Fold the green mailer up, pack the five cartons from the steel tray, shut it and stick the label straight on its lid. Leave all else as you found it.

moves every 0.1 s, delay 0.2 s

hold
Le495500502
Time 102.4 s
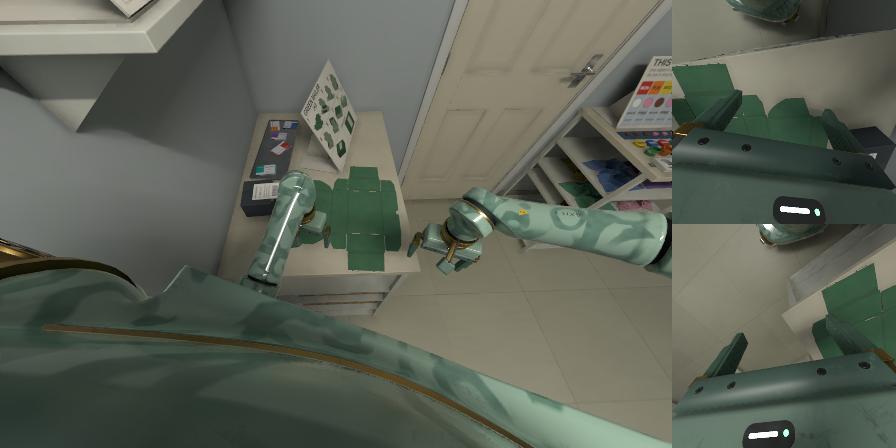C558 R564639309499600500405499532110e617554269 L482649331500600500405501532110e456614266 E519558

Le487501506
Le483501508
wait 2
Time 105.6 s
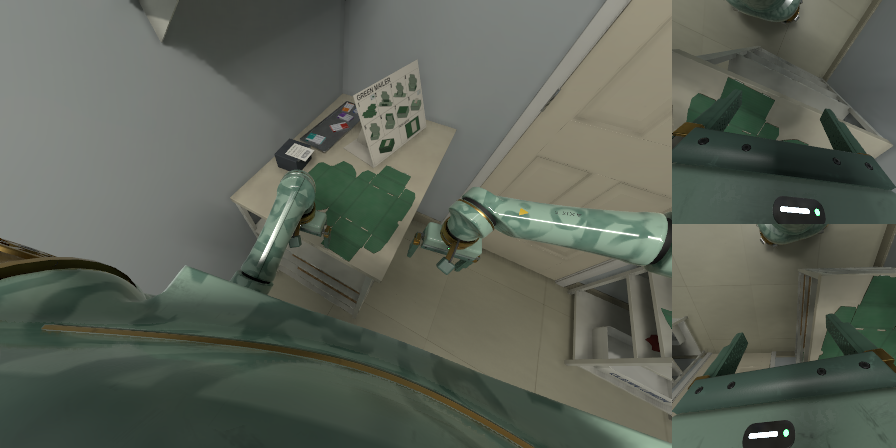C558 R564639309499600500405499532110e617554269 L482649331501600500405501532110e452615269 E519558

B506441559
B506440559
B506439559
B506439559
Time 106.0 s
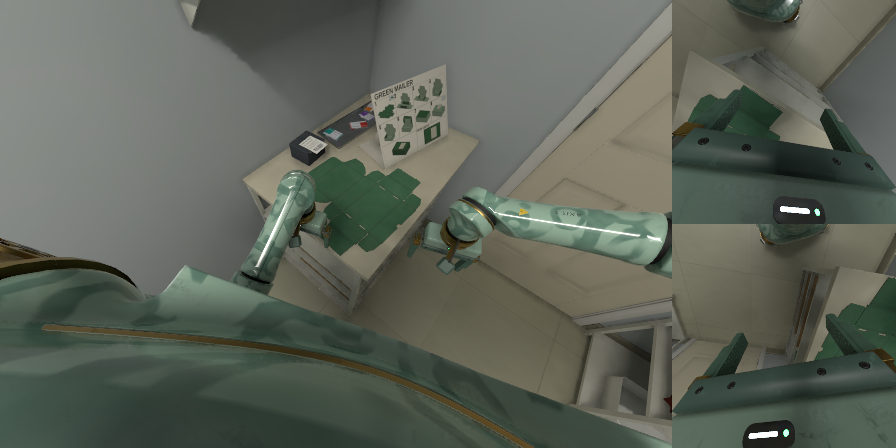C558 R565639309499600499405500532110e617554269 L482649331501600500405501532110e452615268 E519558

B506439559
B506440558
B506441558
B506441558
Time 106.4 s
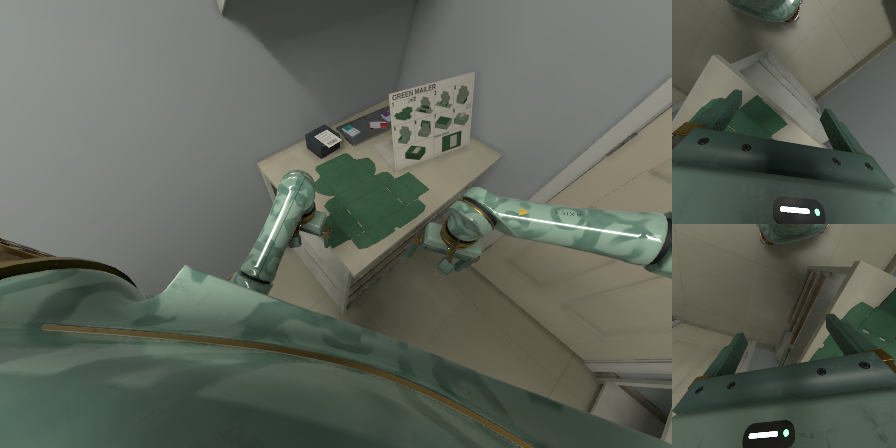C558 R564639309499600499405499532110e614554267 L482649331500600500405501532110e449615270 E519558

B506442557
B505442556
B505444554
B505445554
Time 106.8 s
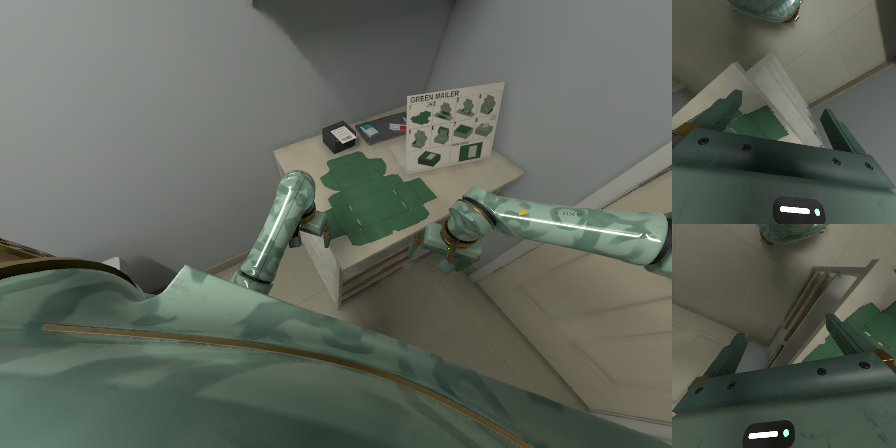C558 R564639309499600499405499532110e617554269 L482649331500600500405501532110e451615268 E519558

B505446552
B505448551
B505450549
B504451547
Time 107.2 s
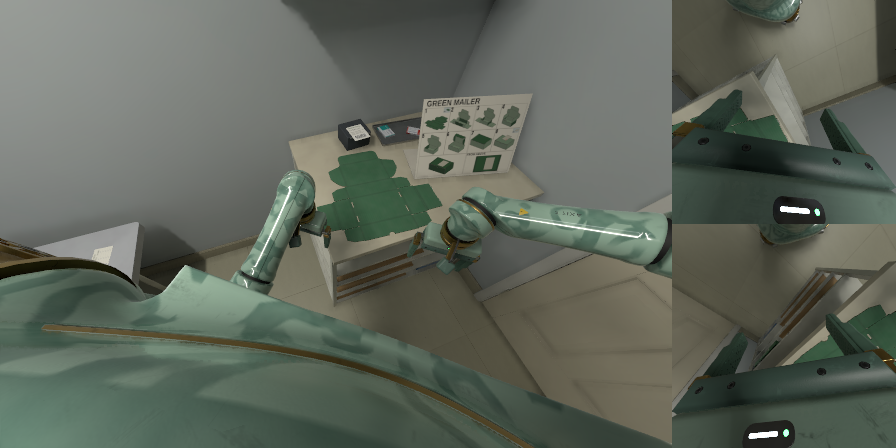C558 R564639309499600499405499532110e615554267 L482649331500600500405501532110e449615270 E519558

B504454545
B504456543
B504458540
B503460538
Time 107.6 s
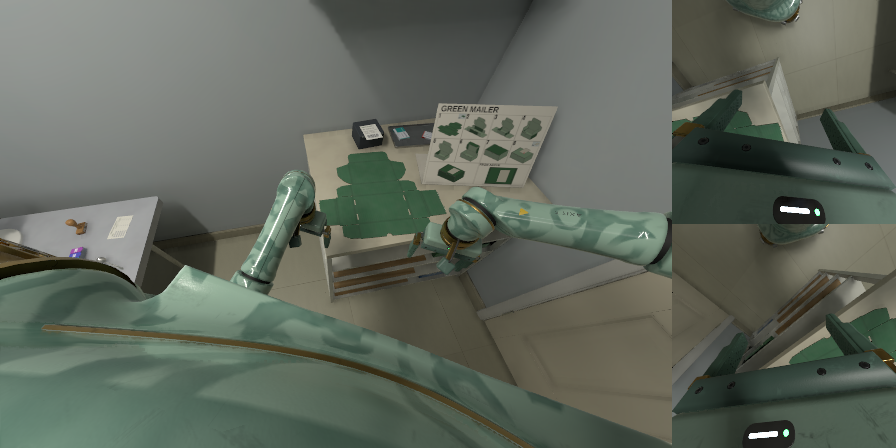C558 R564639309499600499405499532110e617554269 L482649331500600500405501532110e451615268 E519558

B503463536
B503466534
B502469531
B502471528
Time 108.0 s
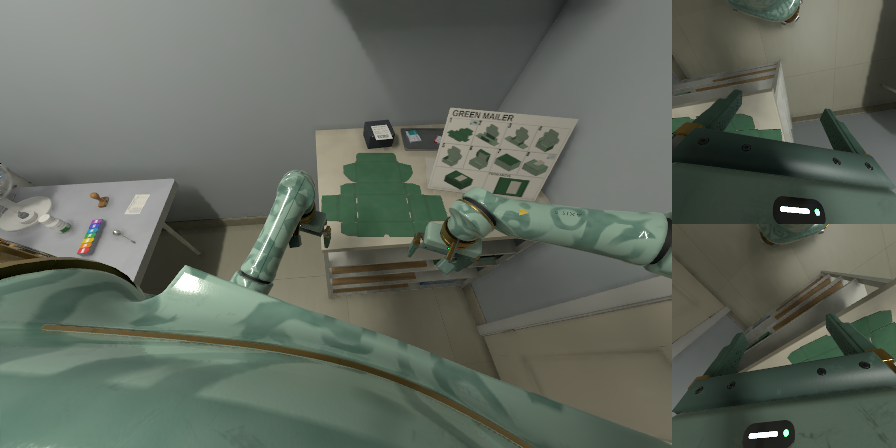C558 R564639309499600499405499532110e615554268 L482649331500600500405500532110e450615269 E519558

B502474525
B501477522
B501480519
B501484516
